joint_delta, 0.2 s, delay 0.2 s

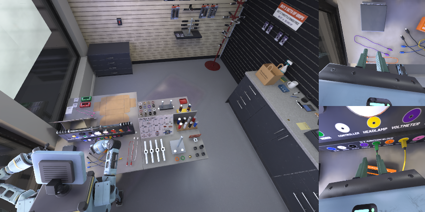R joints 116 12 -127 100 -137 55 -73, 552 -38 102, 62 8 -78, 13 -99 -1, 26. L joints 134 67 -114 123 -85 81 -137, 411 317 246, 8 -2 -100, -19 -98 0, 26. Torso joints 465. Base. Camera -70 -601 1642, 56 -11 -82, -15 -99 3

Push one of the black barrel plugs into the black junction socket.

R512505514612437377320500 L500499500500500500501500
